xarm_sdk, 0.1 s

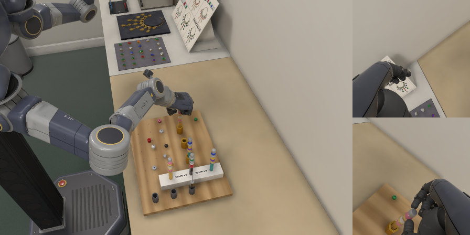R 571 -62 146, 0 15 -99, 98 19 3, 11, tips 17 29 107, 17 65 108, 6 43 74, -10 41 65, -21 39 59. L 505 338 417, 0 0 -100, -100 0 0, 96, tips 15 12 123, 21 -106 124, 4 -106 125, -13 -107 122, -28 -104 102. Base. Camera 390 -814 974, 15 65 -74, 97 -23 -1
right.set_servo_cartesian([571.3, -62.0, 146.0, 178.2, -8.5, 101.4])
right.set_gripper_position(96)
right.move_thumb(17.3, 28.6, 106.8)
right.move_index(17.3, 65.4, 108.3)
right.move_middle(6.3, 43.4, 73.8)
right.move_ring(-9.7, 40.8, 65.0)
right.move_little(-21.3, 39.2, 59.2)
left.set_servo_cartesian([504.8, 338.0, 417.1, 179.9, 0.0, -90.0])
left.set_gripper_position(850)
left.move_thumb(15.1, 12.0, 123.1)
left.move_index(21.1, -105.7, 124.2)
left.move_middle(4.0, -106.2, 125.3)
left.move_ring(-12.5, -106.9, 121.5)
left.move_little(-28.1, -104.4, 102.2)
base.move(0.0, 0.0, 0.0)

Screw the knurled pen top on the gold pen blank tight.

right.set_servo_cartesian([572.8, -61.9, 147.4, 178.0, -8.9, 114.9])
right.set_gripper_position(90)
right.move_thumb(17.3, 28.7, 106.8)
right.move_index(17.2, 65.3, 108.2)
right.move_middle(6.3, 43.5, 74.0)
right.move_ring(-9.7, 39.8, 66.0)
right.move_little(-21.1, 39.2, 58.6)
left.set_servo_cartesian([504.9, 338.3, 416.8, 179.9, 0.0, -90.0])
base.move(0.1, 0.1, 0.0)
